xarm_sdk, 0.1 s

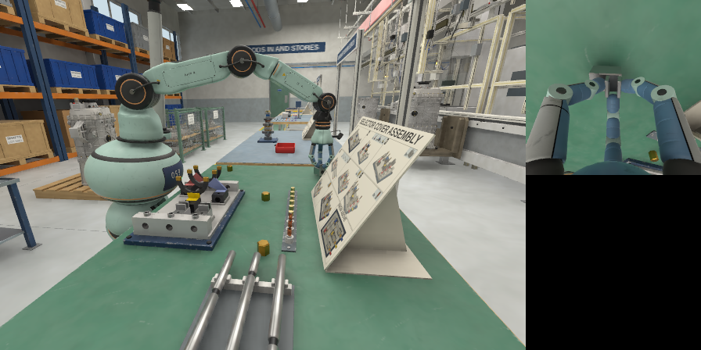R 642 175 855, -1 -1 -100, -1 -100 1, 17, tips 0 -19 146, 14 10 145, -11 6 143. Base. Camera 545 -847 1120, -14 95 -29, 99 14 -2
arm.set_servo_cartesian([642.4, 174.9, 854.8, 179.4, 0.3, -0.3])
arm.set_gripper_position(103)
arm.move_thumb(0.0, -19.3, 145.9)
arm.move_index(14.4, 10.1, 145.4)
arm.move_middle(-11.3, 6.1, 143.3)
base.move(0.0, 0.0, 0.0)

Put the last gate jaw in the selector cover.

arm.set_servo_cartesian([634.0, 165.5, 887.8, 179.9, -0.1, 2.7])
arm.set_gripper_position(16)
arm.move_thumb(0.0, -13.8, 143.8)
arm.move_index(8.4, 3.0, 142.0)
arm.move_middle(-8.4, 6.2, 142.4)
base.move(-0.2, 0.0, 0.0)
